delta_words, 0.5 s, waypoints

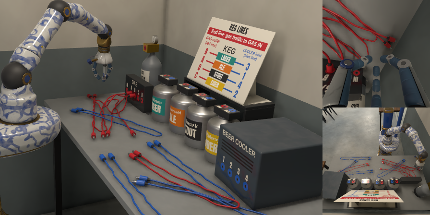R -266 588 2079, -5 98 20, -31 -20 93, 23, tips 0 -19 147, 17 10 146, -16 10 146. Base. Camera 1478, 2 33 94, 100 -6 0

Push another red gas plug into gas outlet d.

R left 39 up 1 away 12 tipnear 1 cw 50 tipleft 20 open 1t500499500i500500500m500500500 B500500500
